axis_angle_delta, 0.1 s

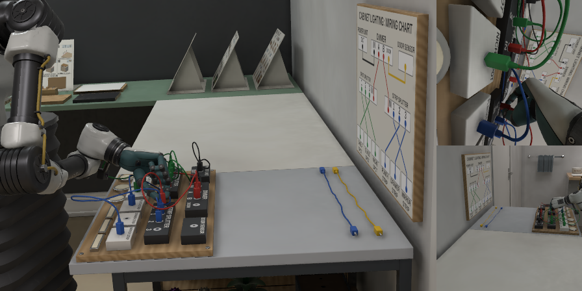R 82 -416 883, -64 -56 -53, 67 -74 -2, 1, tips 15 35 124, 16 57 125, 7 45 63, -10 43 56, -22 41 51. Base. Camera -1225 -957 1363, 93 28 -25, 27 -96 -6

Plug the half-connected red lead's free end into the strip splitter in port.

position: -0.4 0.0 -0.7; rotation: 0.79 0.54 -0.28 0.2; gripper: 0.0; thumb: 0.5 2.9 -1.3; index: 0.6 -2.9 -1.5; middle: 0.0 0.0 0.0; ring: 0.0 0.0 0.0; little: 0.0 -0.1 0.1
base: 0.0 0.0 0.0
